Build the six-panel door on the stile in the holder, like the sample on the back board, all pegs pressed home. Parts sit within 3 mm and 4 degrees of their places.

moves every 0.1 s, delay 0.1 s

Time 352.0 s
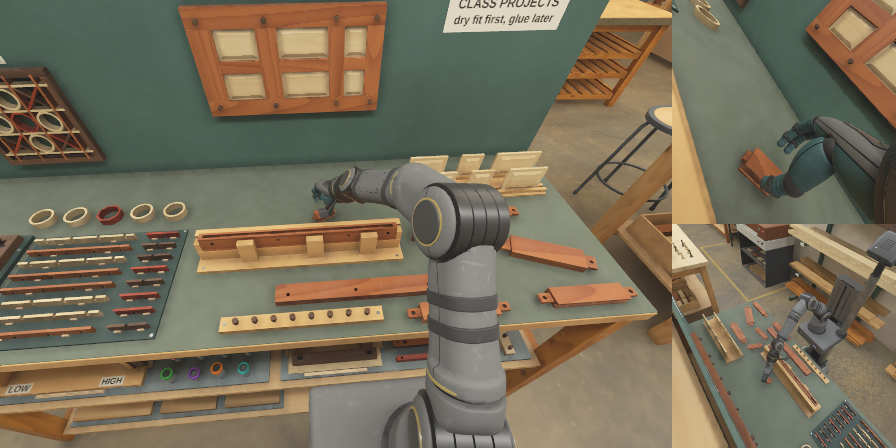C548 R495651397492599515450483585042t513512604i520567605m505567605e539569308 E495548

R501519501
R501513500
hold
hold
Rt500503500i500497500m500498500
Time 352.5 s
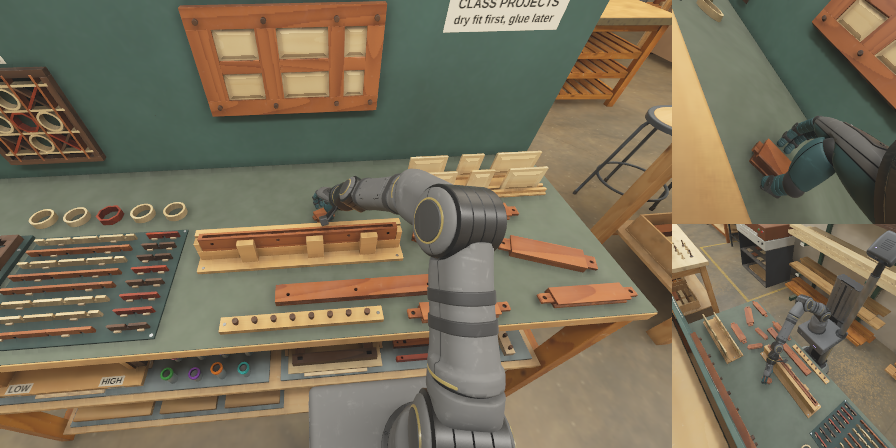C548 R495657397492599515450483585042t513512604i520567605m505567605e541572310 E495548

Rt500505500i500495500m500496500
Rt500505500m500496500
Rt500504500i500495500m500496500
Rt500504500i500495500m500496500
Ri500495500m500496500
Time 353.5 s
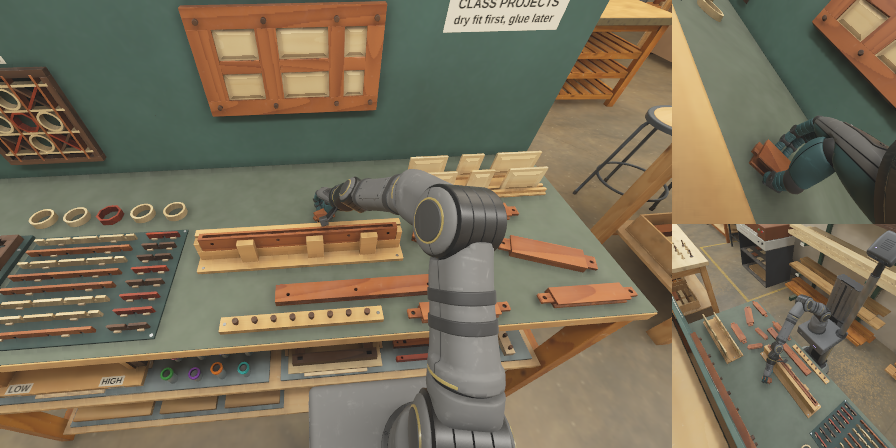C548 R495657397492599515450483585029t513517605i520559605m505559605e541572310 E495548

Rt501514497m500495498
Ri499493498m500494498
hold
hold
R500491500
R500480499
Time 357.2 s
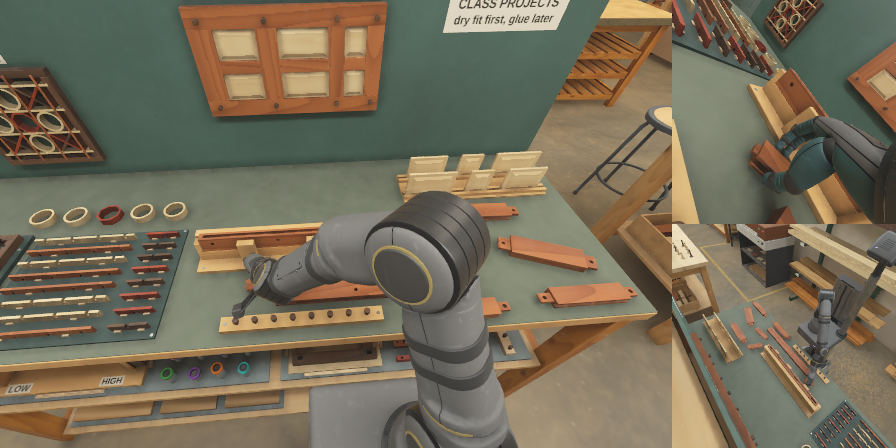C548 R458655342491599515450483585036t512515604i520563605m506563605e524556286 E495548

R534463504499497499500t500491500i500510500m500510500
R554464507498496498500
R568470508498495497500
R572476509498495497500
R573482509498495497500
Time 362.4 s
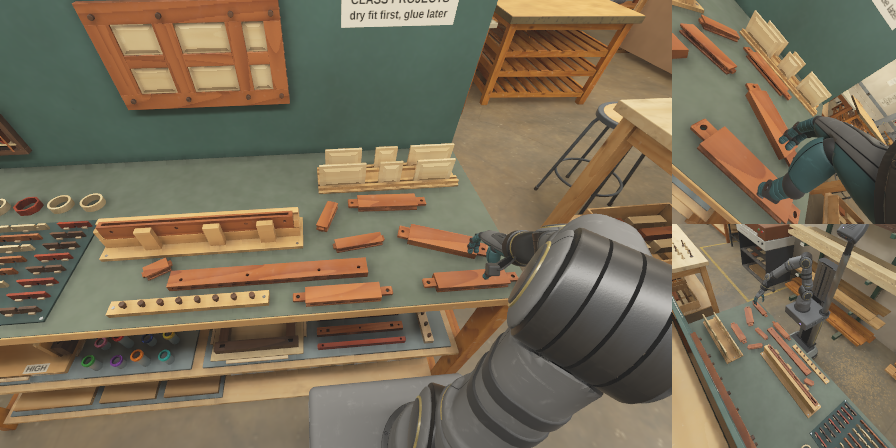C548 R579639348500600500490500600056t512505604i520573605m506573605e544547274 E495548

R501506501
R501513501
R501521500
R502525500
R502523500
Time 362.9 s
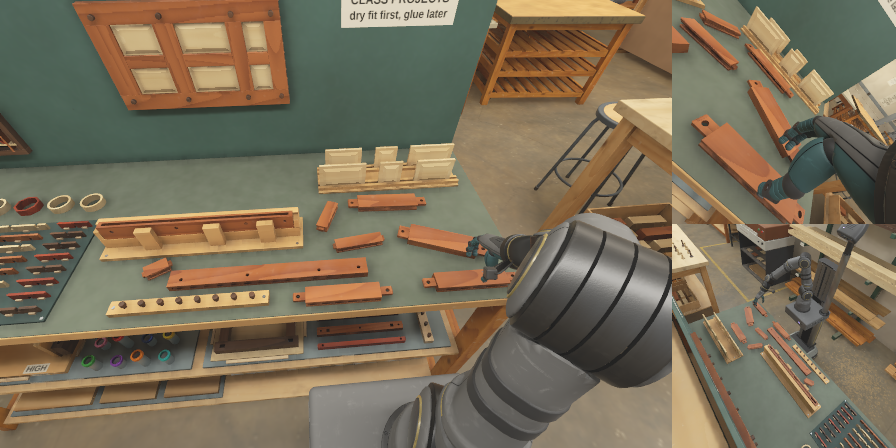C548 R579646349500600500490500600056t512505604i520573605m506573605e545548278 E495548

R502519500
R501512500
hold
hold
hold
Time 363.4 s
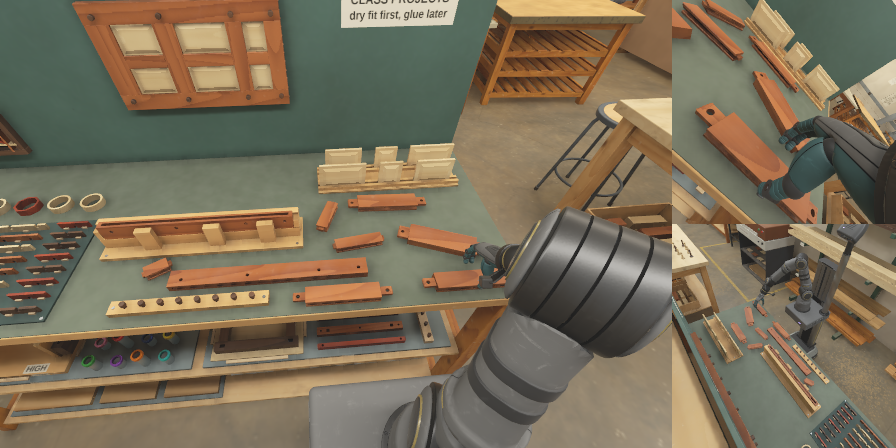C548 R580650348500600500490500600056t512505604i520573605m506573605e546549282 E495548

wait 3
R500508501
R500515501
R500520500500501500500
R500519500
R500513500
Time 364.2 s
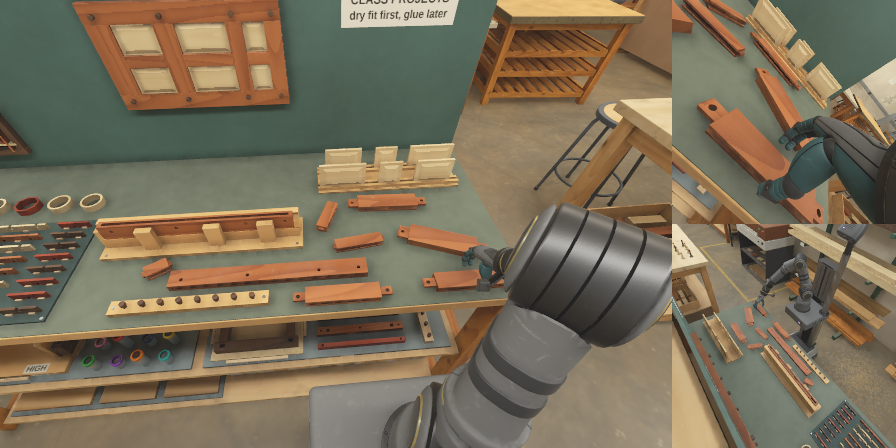C548 R580654349500600500491500600056t512505604i520573605m506573605e548550285 E495548

hold
hold
Rt500504500i500497500m500497500
Rt500506500i500495500m500495500
Ri500495500m500495500
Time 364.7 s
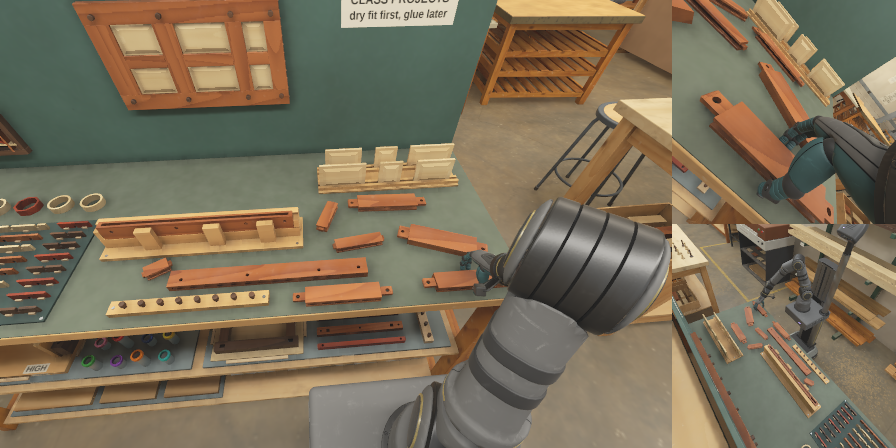C548 R579656348500600500491500600053t512507604i520572605m506572605e548551286 E495548

Rt500505500i500495500m500495500
Rt500504500i500495500m500495500
Rt500504500i500495500m500495500
Rt500504500i500495500m500495500
Rt500499500i500498500m499500500
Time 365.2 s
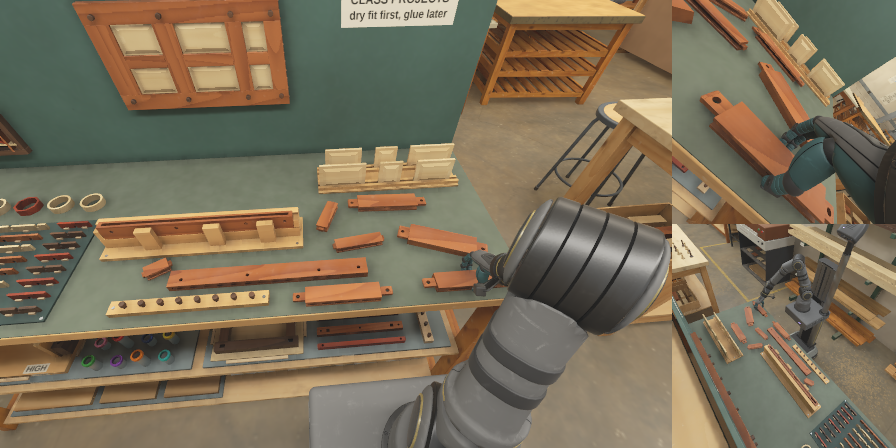C548 R579656348500600500491500600039t512513605i520564605m506564605e548551286 E495548

Rt501505500m500499500
Rt501511498i499497499m500496499
Rt501515497i499494499m500494498
Rt501513498
Rt500513498i500492499m500492498
hold
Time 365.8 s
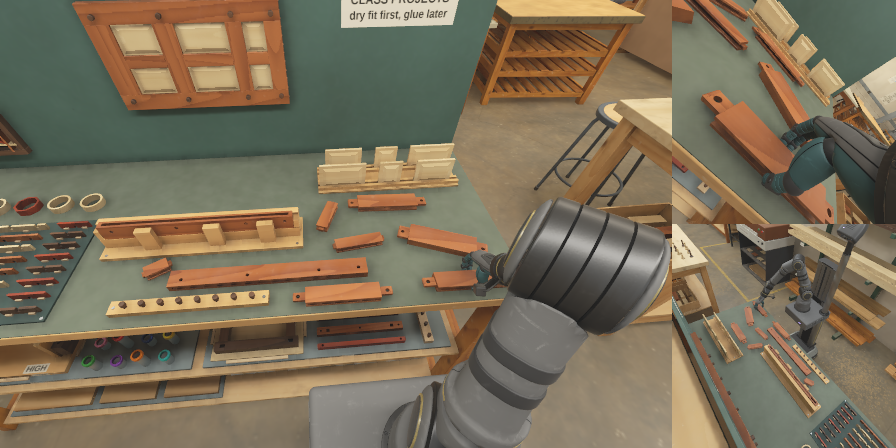C548 R579656348500600500491500600036t513515604i520564605m505564605e548551286 E495548

hold
R500491501t501513498
R498482501499498499500
R489475505497489495500
R477474509494479490500
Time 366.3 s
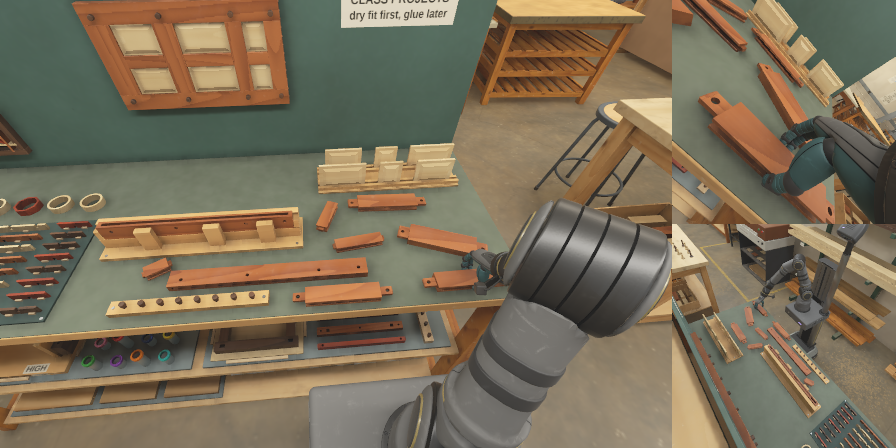C548 R579652349501600500489501599036t512515604i520563605m506564605e547550283 E495548

R465479514491468485500
R457484516489462481500
R454489517488458480500
R453491517487457479500
R453492516487456479500
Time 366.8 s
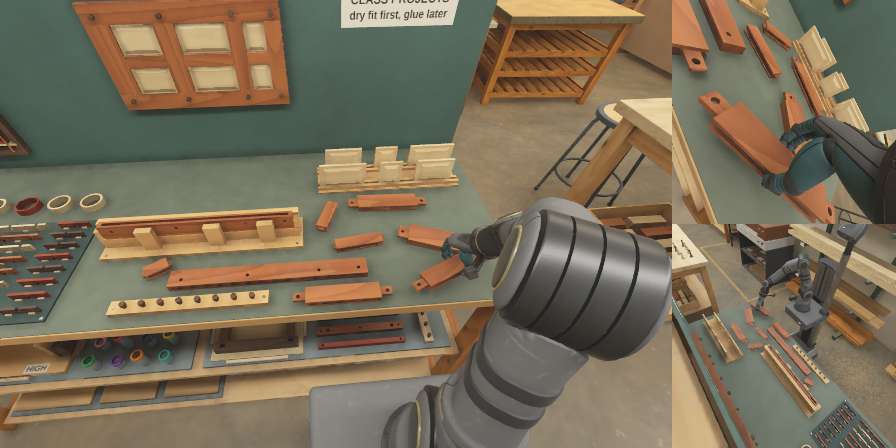C548 R564646354527596493445521581036t513515604i520563605m506564605e541548281 E495548

R454492515487456478500
R454491514487457478500
R454490513486458477500
R455490512486459476500
R455490511485459475500
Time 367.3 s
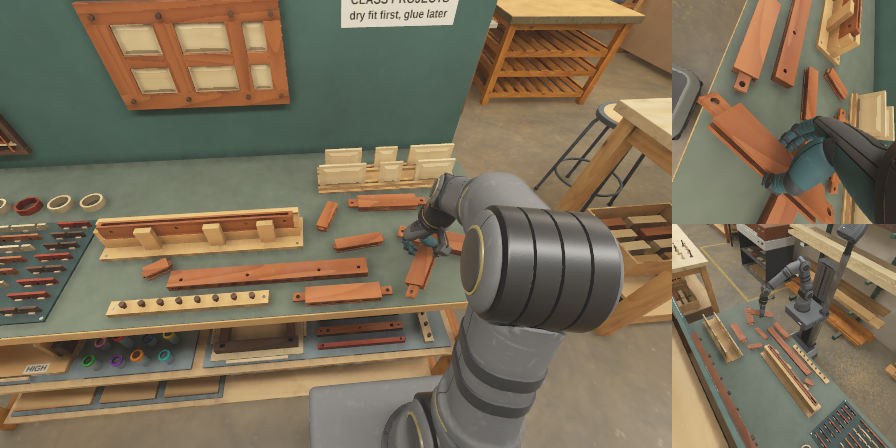C548 R548643359554584499423550539036t513515604i520563605m506563605e535550286 E495548

R457489509485460475500
R457489509484460474500
R458488507484461473500
R459488507484462472500
R460487505484463471500
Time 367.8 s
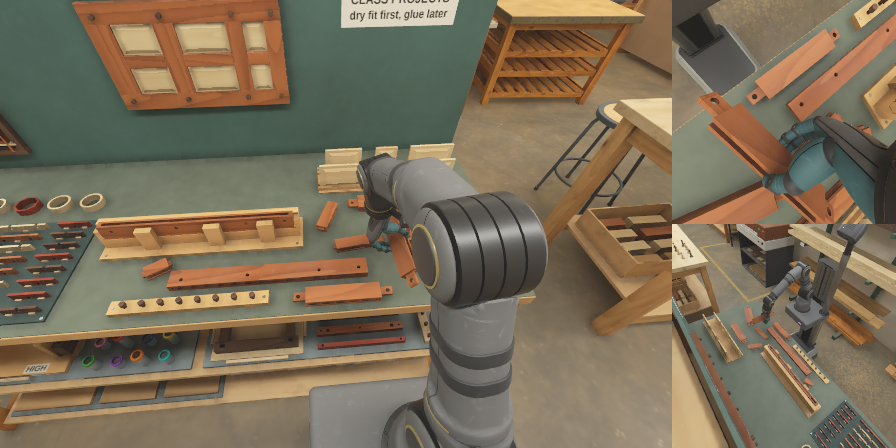C548 R530637363577560523444580480036t513515604i520563605m506563605e526554293 E495548

R461486505484464470500
R461486504485464469500
R461485503485464469500
R461483503486464468500
R460482503487465468500e467515499
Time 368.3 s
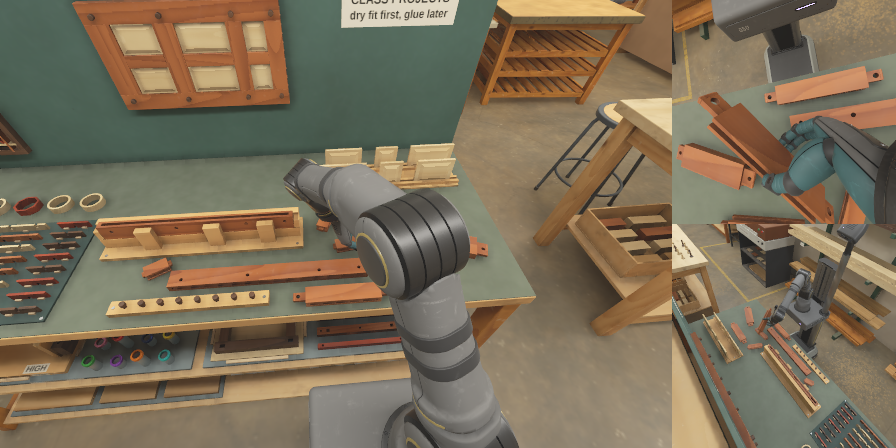C548 R514631366577535553499585447036t513515604i520563605m506563605e514560297 E495548

R459480504488465467500
R459478504489465466500
R458476504491465466500t502514498
R457474505492466465500
R455471505494466465500
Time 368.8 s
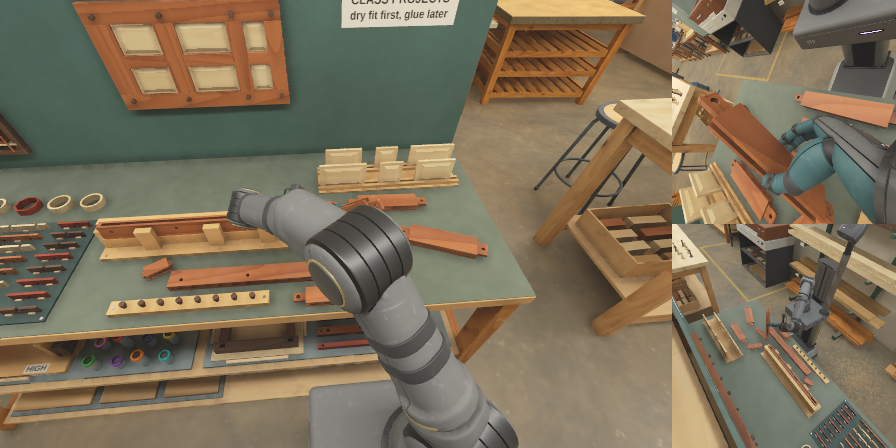C548 R499623368558515580554566448036t513515604i520563605m506563605e503565295 E495548

R454469506496466464500
R453466507497465464500
R453466508498465464500
R453467512498466465500
R456471518499469467500
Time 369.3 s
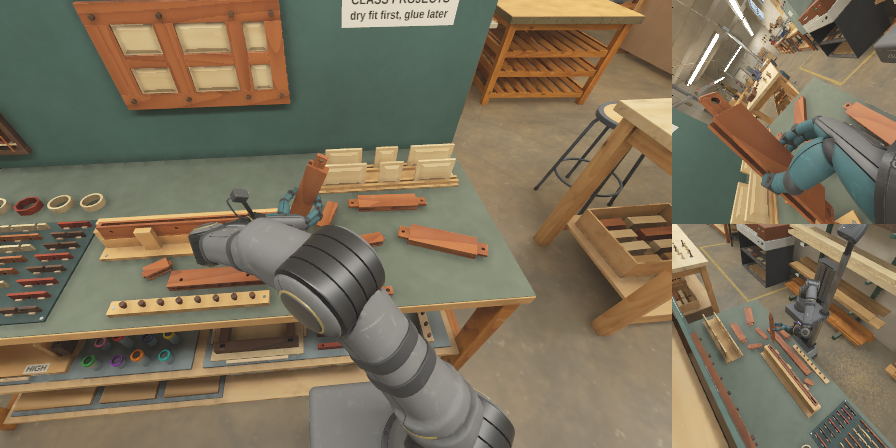C548 R479610371518500598595525482036t513515605i520563605m506563605e498565289 E495548

R467484525499477476500
R480499530500486486500
R491510525
R498513517
R501510507
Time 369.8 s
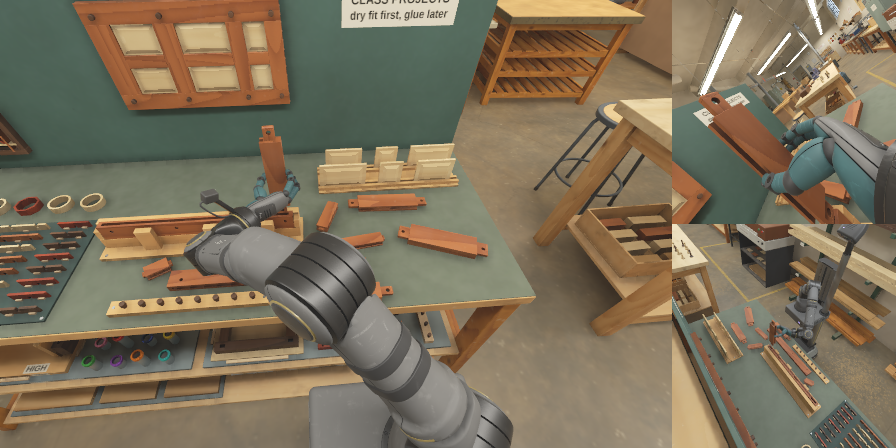C548 R467607381493500600600499507036t513515605i520563605m506563605e496568291 E495548

hold
R502502501
hold
hold
hold
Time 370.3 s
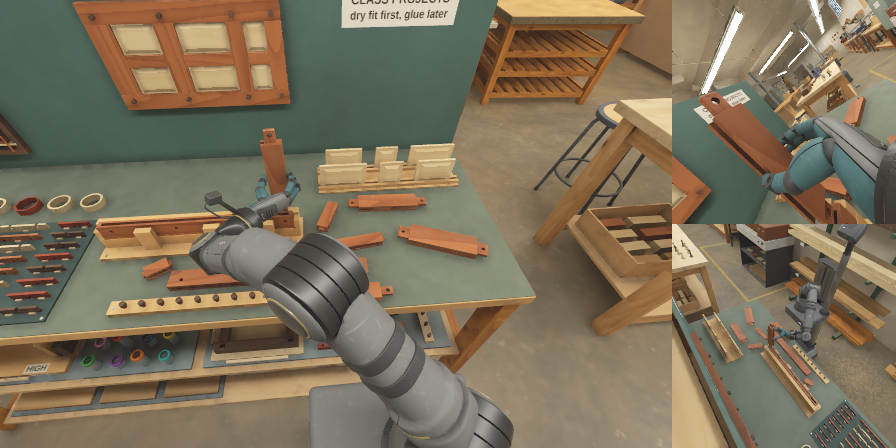C548 R467608382493499600600500507036t513515605i520563605m506563605e495569292 E495548

hold
hold
hold
R502499500
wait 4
R501500500500501500500
R500501500501504500500
R500503500501505500500
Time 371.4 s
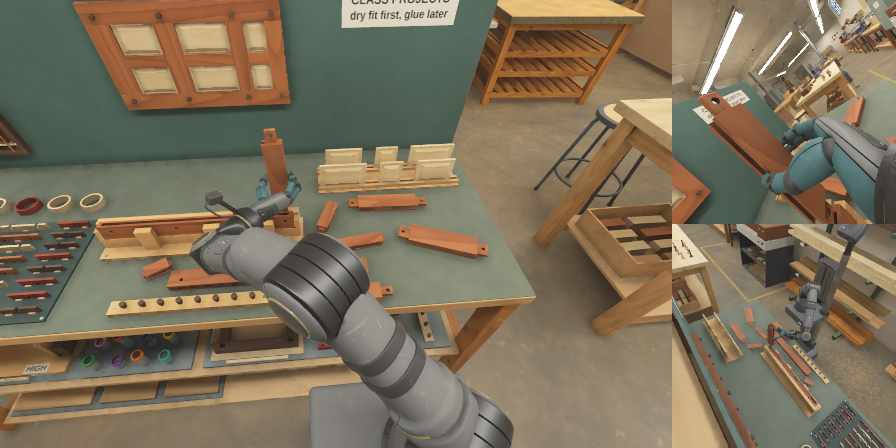C548 R467608381495499600600499505036t513515605i520563605m506563605e495569292 E495548

R500505501
R501506501
R502507501
R501507500
R501507500
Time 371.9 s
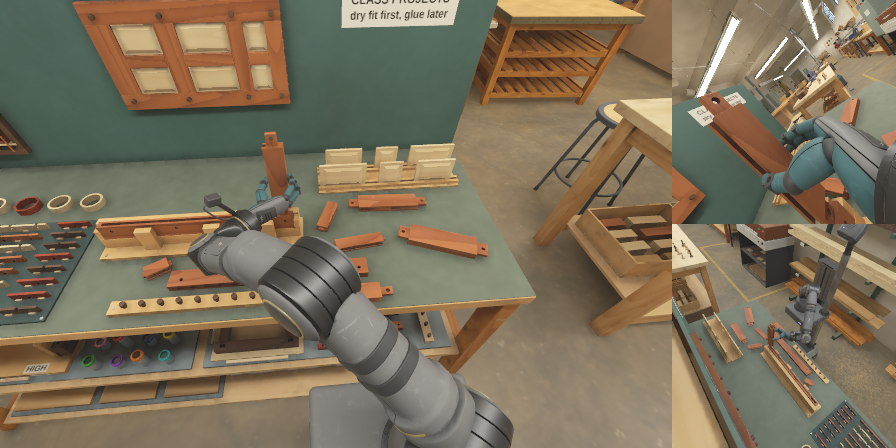C548 R467611382498498600600499502036t513515605i520563605m506563605e493572293 E495548

R501507500
R501507500
R501507500
R501507500
R501507501
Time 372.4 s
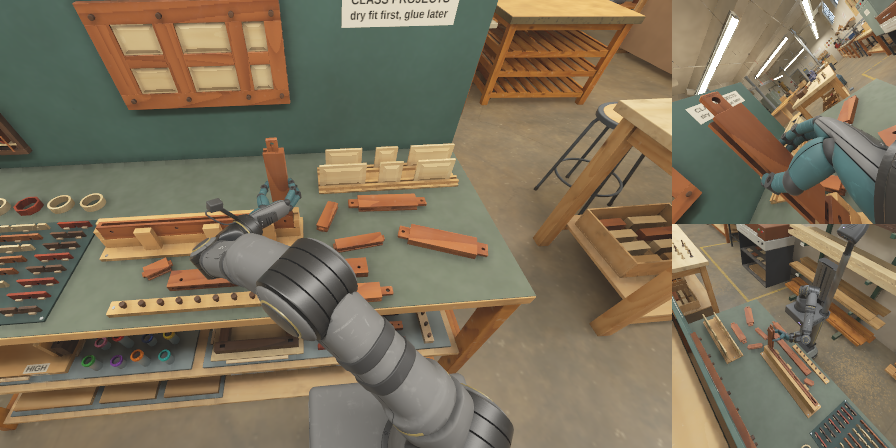C548 R467614381498498600600499502036t513515605i520563605m506563605e492573293 E495548

R501508501
R501508501
R501508500
hold
R501503500
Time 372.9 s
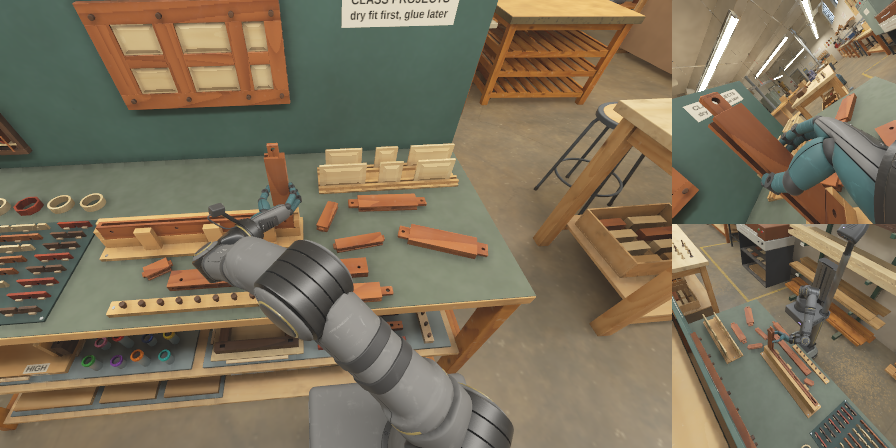C548 R467617382498498600600499502036t513515605i520563605m506563605e491575294 E495548

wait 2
R501500500t500510498i499495499m499496499
R501499500t500503500i500499500m500499500
R501498500t500499500i500501500m500501500
Rt500499500i500501500m500501500
R501497501t500498500i500502500m500502500
R501497499t500498500i500502500m500502500
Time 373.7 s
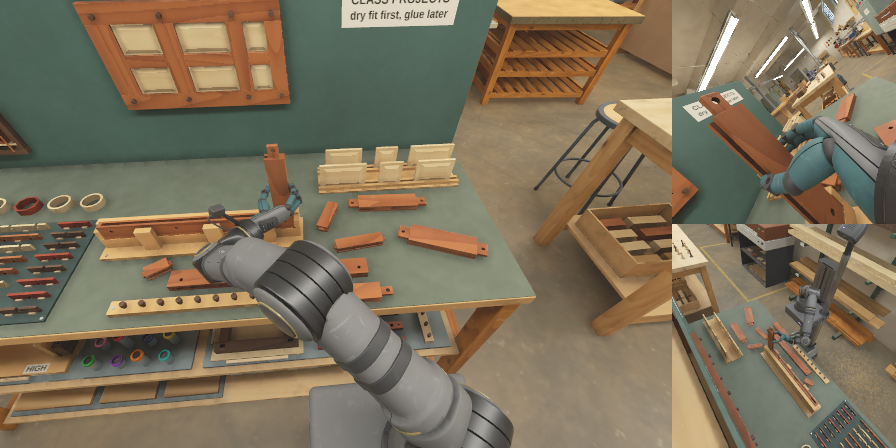C548 R467617381497499600600499502041t514512605i521566605m506566605e491575294 E495548

R501497492t500494500i500506500m500506500
R503499483501500502500t500498500i500502500m500502500
R511503477504503510500t499494500i499506500m500507500
R522508476508507520500t499492500i499508500m500509500
R533512482512512530500
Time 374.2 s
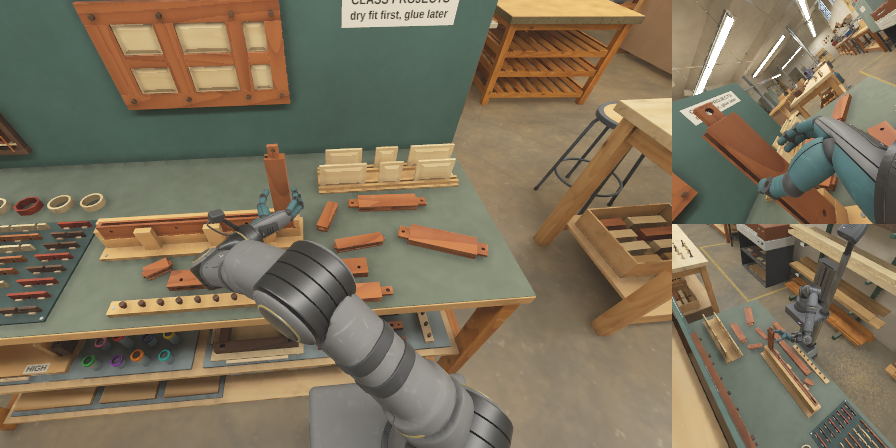C548 R470617376500495600600508500055t513506605i520573606m506574605e493572292 E495548

R540514491515514537500
R542515498517516540500i500502500
R541515502518517541500
R537514504518519541500
R532513505518520541500
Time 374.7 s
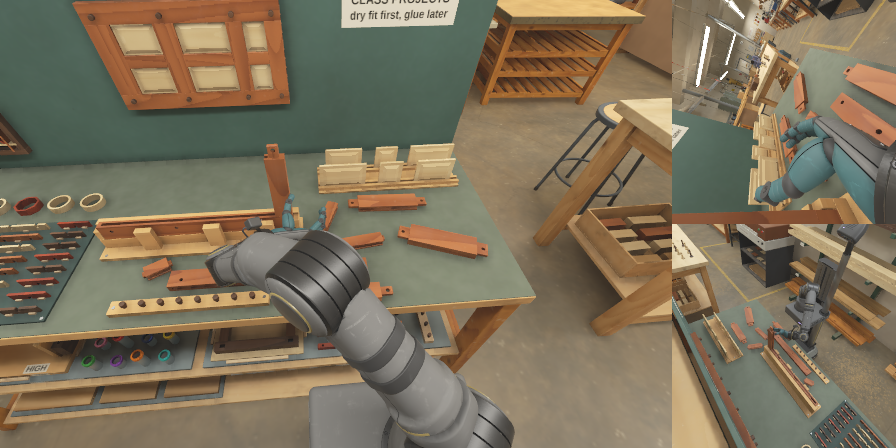C548 R486622374527480594581558489064t512501605i520578605m506578605e496569294 E495548

R528511507518521540500
R525511508517522539500
R522510509517524538500
R520509510517524538500
R518508510518525538500
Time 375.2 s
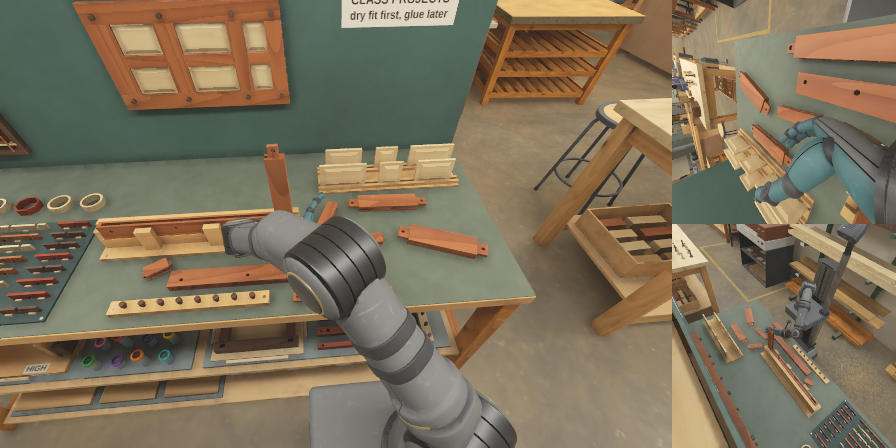C548 R497627376564484575536593489064t512501605i520578605m506578605e501568298 E495548

R517507511518525538500
R516507511518526538500
R515506512517526537500
R515506513517526537500
R515505514517526537500
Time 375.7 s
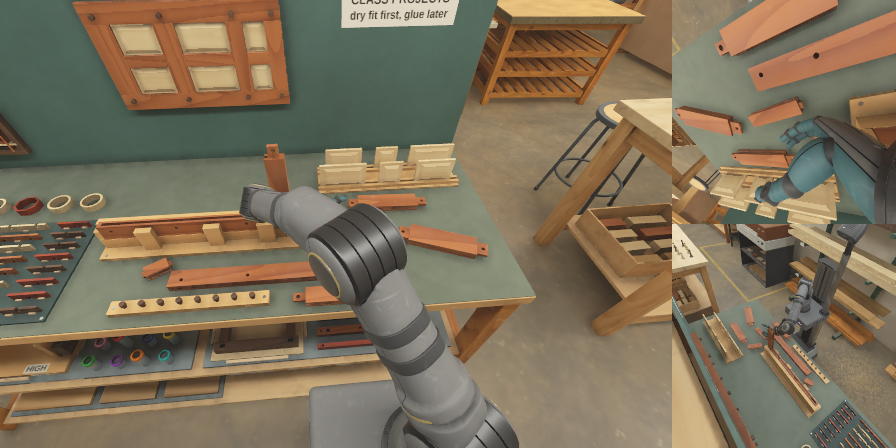C548 R503631379588510547484598510064t512501605i520578605m506578605e507566301 E495548

R516505514517526537500
R517505515516527537500
R519505516516528536500
R521505519516528536500
R523505520515529536500
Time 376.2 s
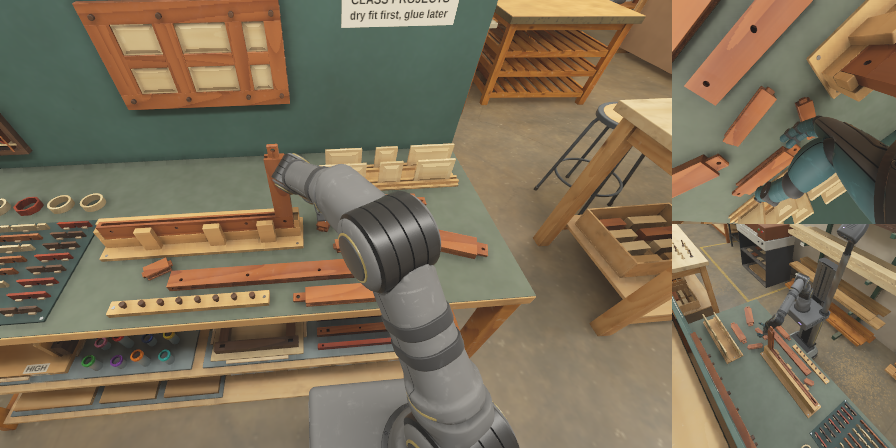C548 R510634384586547520449575543064t512501605i520578605m506578605e515562302 E495548

R525504522515529535500
R527504524515530535500
R529504527514530534500
R531504530514531534500
R534504533512532533500
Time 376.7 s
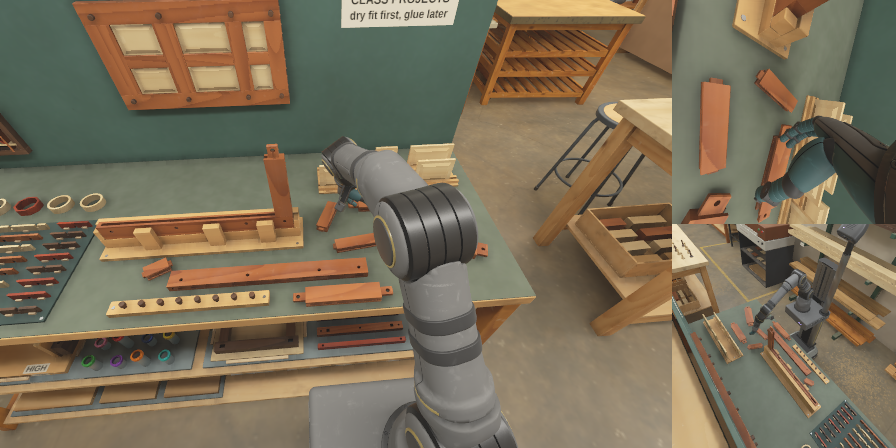C548 R519637393559581502447537576064t512501605i520578605m506578605e524561304 E495548

R536504536511533533500
R538505538510534533500
R539507539510534533500
R538510537510532531500
R531518530508526525500
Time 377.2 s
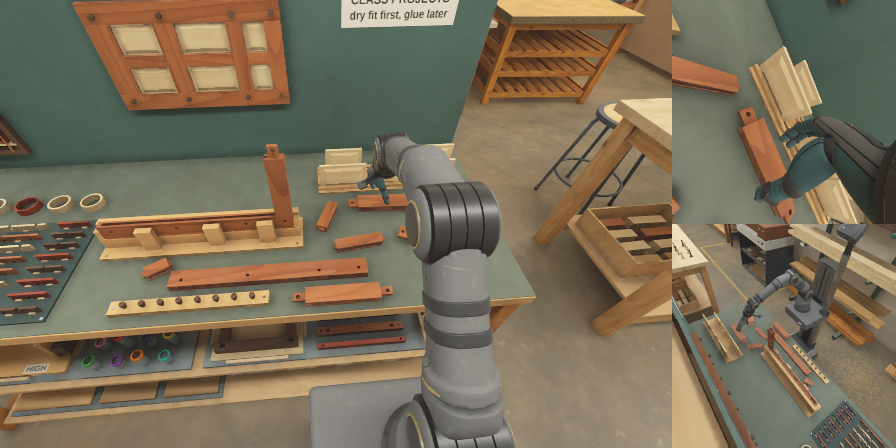C548 R533641409513599497482506598064t512501605i520578605m506578605e535566311 E495548

R523525521506519518500
R513526512
R506521506502505505500
R502512502
hold
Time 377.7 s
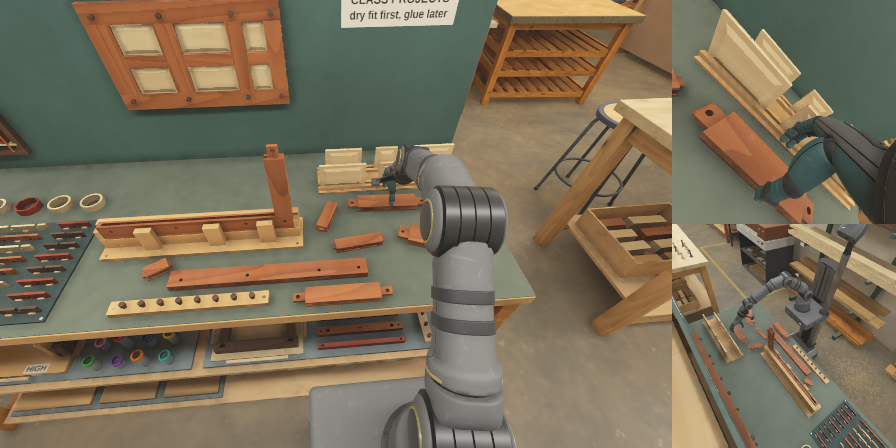C548 R537649414500600500495500600064t512501605i520578605m506578605e539571316 E495548

hold
hold
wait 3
R500508500
R500516500
R500521500
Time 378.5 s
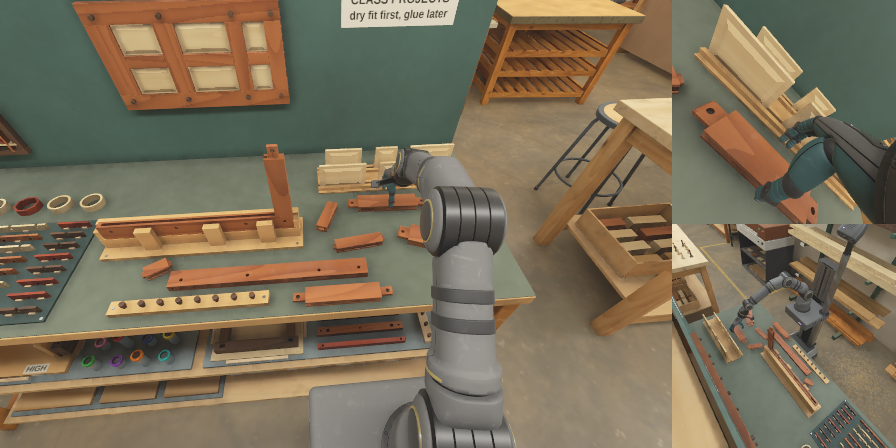C548 R537652414500600500495500600064t512501605i520578606m506578605e539572316 E495548

R500520500
R500513500
R500507500
hold
Rt500502500i500498500m500497500
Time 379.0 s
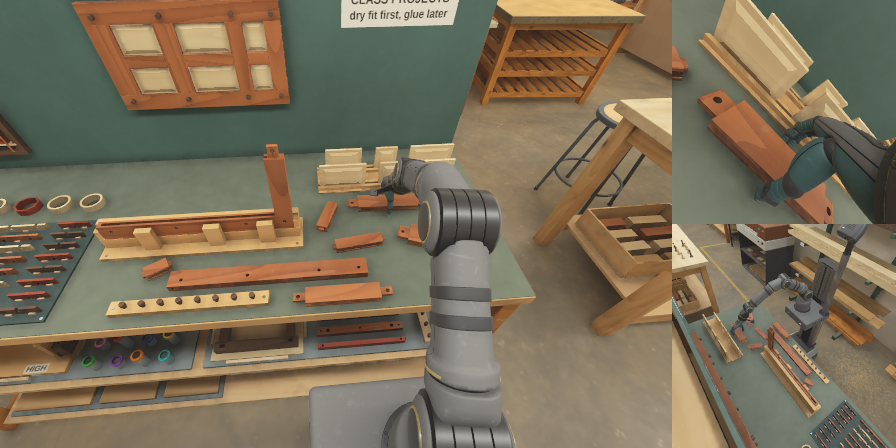C548 R537657414500600500495500600064t512501605i520578605m506578605e539574318 E495548

Rt500504500i500496500m500495500
Ri500496500
Rt500504500i500496500m500495500
Rt500504500i500496500m500495500
Rt500504500i500496500m500495500
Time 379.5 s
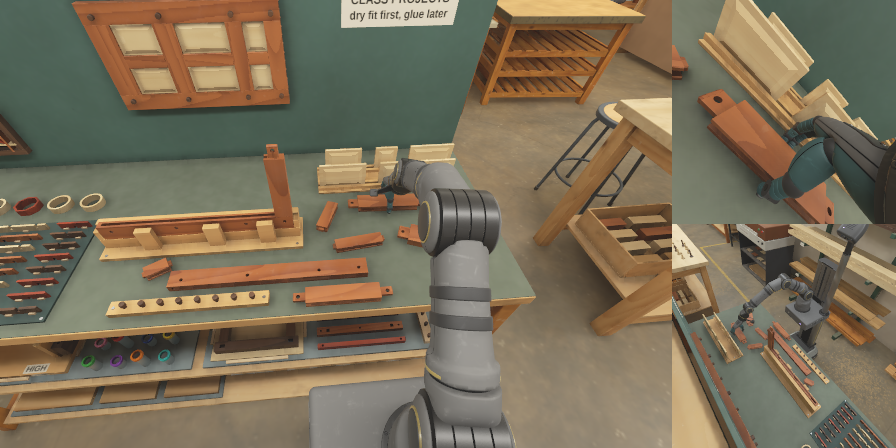C548 R537657414500600500495500600052t513507605i520571605m506570605e539574318 E495548

Rt500504500i500496500m500495500
Rt500504500i500495500m500495500
Rt500504500i500495500m499500500
Rt500499500i500495500
Rt500502500i500499500m500498500
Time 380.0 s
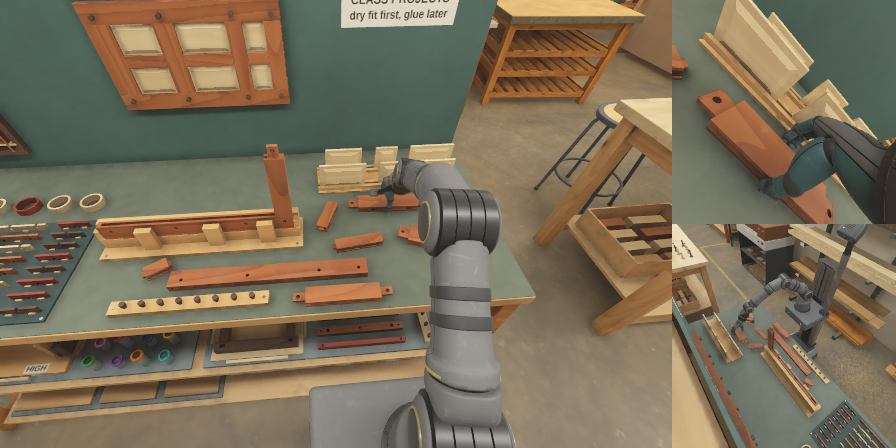C548 R537657414500600500495500600046t513509605i520567606m505568605e539574318 E495548

Rt500508499i500497499m500495499
Rt501514498i500495499m500493498
Rt501515498m500494498
Rt501515498i499493499m500492498
Rm500492499
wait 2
R501491500
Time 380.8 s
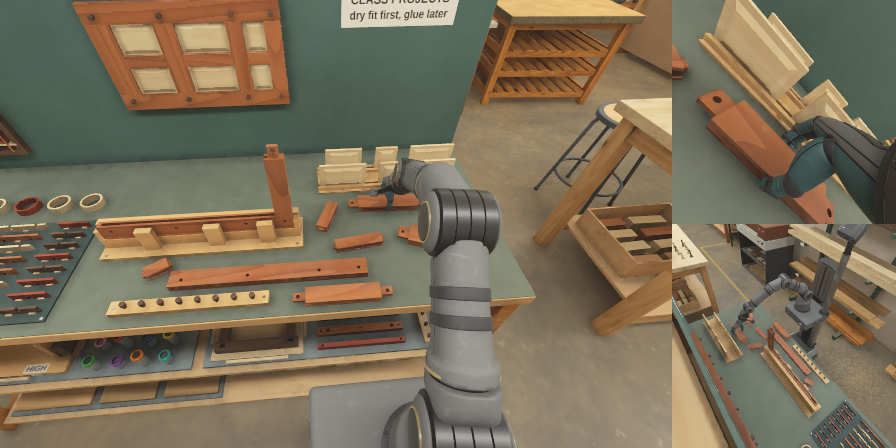C548 R537657414500600500495500600042t513511604i520566605m505565605e539574318 E495548

R499482499
R492475492503498499500
R483475483505495498500
R474481473508492497500
R467486467510490497500
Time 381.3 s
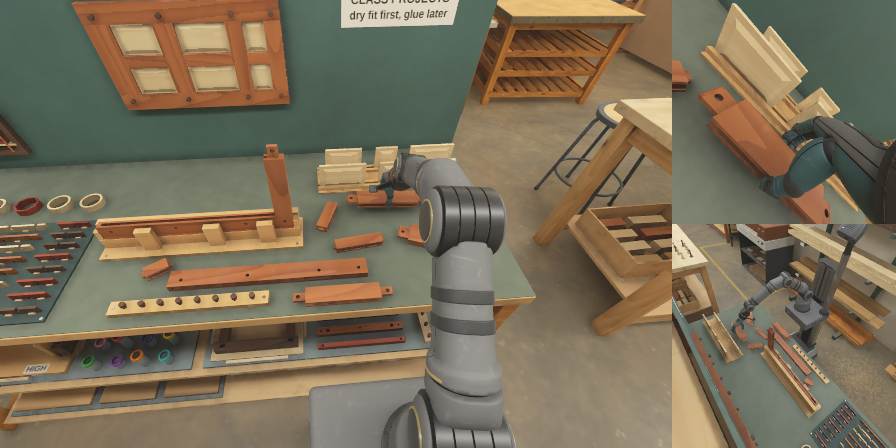C548 R534650411501600503492497600042t513511604i520566605m505565605e538567312 E495548

R463490463511489497500
R459492459512488496500
R456492455513487496500
R451491452514486495500
R448489449515485494500
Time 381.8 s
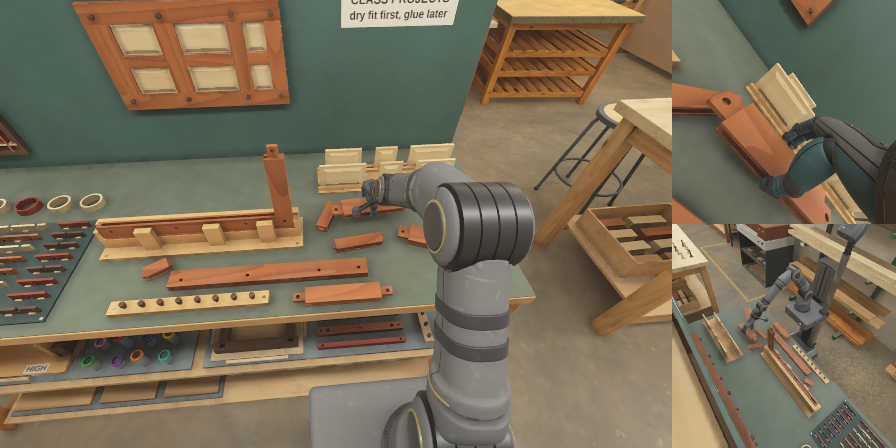C548 R519646396505598520476482595042t513511604i519566605m505565605e534556299 E495548

R445487448516483492500
R441483447517481490500
R438480447518479488500
R436475448519477485500
R434471451519475482500
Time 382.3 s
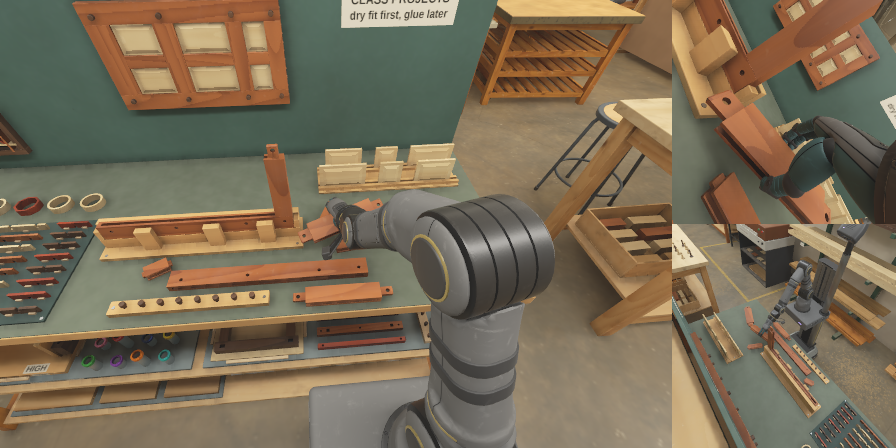C548 R493639374509588546447465577042t513511604i519566605m505565605e528549284 E495548

R432466457520474480500
R430464464521474478500
R426464472522476478500
R423465481524477478500
R421468489525480479500
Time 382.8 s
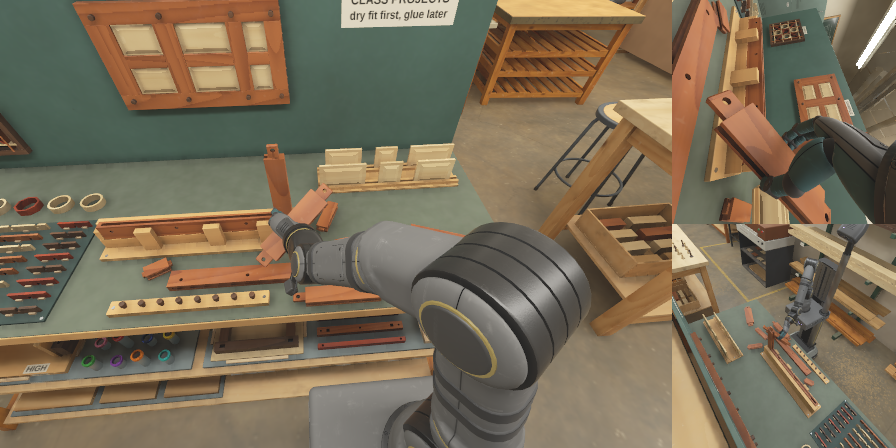C548 R468626362511570570419466547042t513511604i519566605m505565605e526548276 E495548

R420470496526481480500
R419472502527483481500
R419473506527484483500
R421475510526485484500
R424476511525486485500
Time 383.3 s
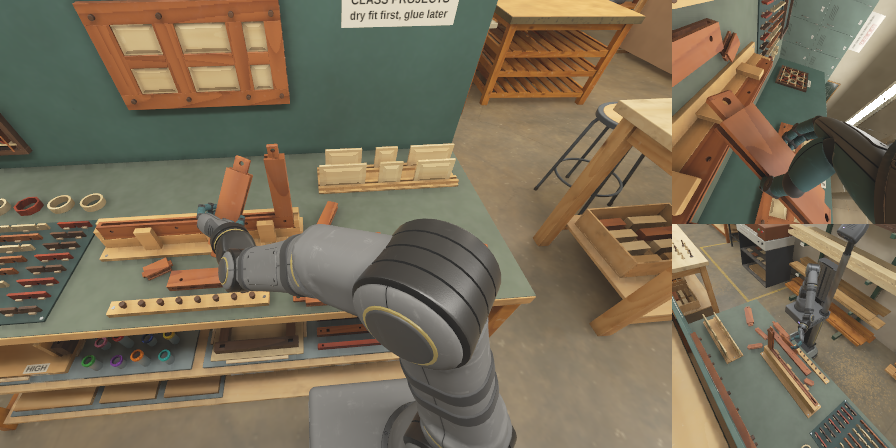C548 R436613361506538592403479515042t513511604i519566605m505565605e512553282 E495548

R428478512524487486500
R433479513523488487500
R440483517521489489500
R449489523518491490500
R465499529512493493500
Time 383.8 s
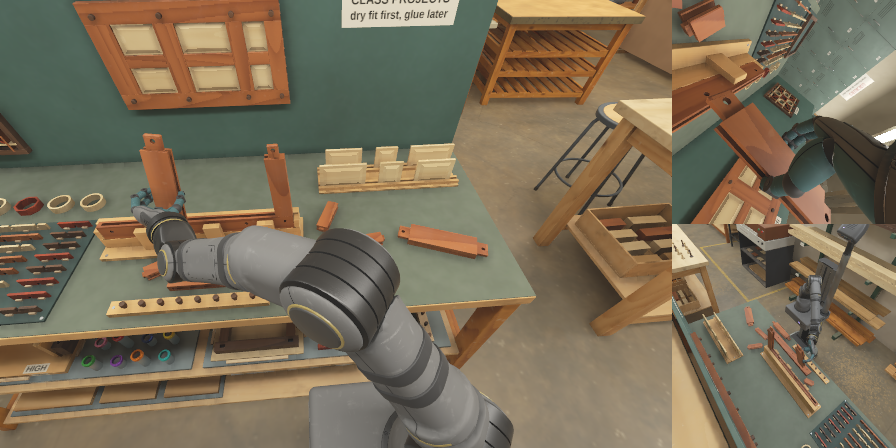C548 R406604367493506600400497494042t513511604i520566605m506565605e498565288 E495548

R480508531507496496500
R493513525
R499513517
R501509508
hold
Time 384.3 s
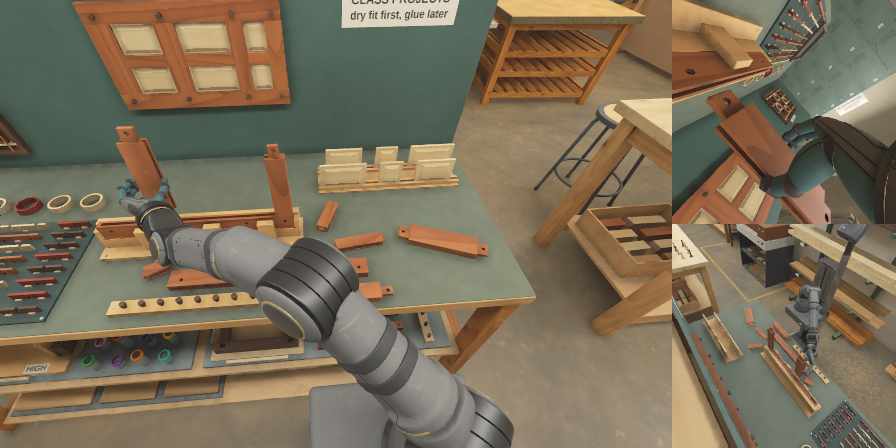C548 R401607375490500600400501490042t513511604i520566605m506565605e493573293 E495548

hold
hold
Rt499514498
hold
hold
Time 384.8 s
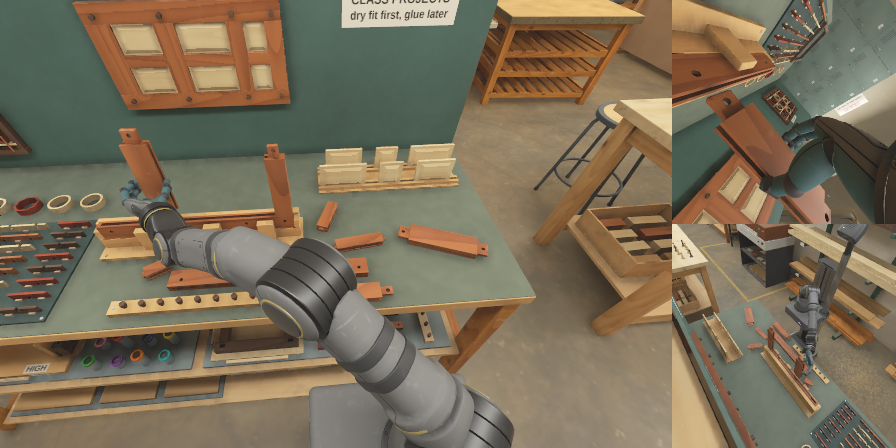C548 R401608376490500600401501490042t512511604i520566605m506565605e492573293 E495548

R501500500501500500500
R501500500503500500500
R501500500506500500500
R502500501507500500500
R502501501506500499500
